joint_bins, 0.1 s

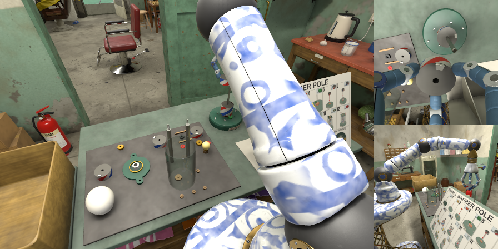R joints 9 56 -57 62 45 82 90, 540 -330 248, -1 1 -100, -84 -54 0, 51, tips 0 -33 146, 29 17 146, -28 17 146. Torso joints 590. Base. Camera 101 181 589, 61 -44 -66, -59 -80 -1

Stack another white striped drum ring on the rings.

132 129 128 124 128 129 129 64 128 128 128 128 128 128 128 128 128 128 128 128 128
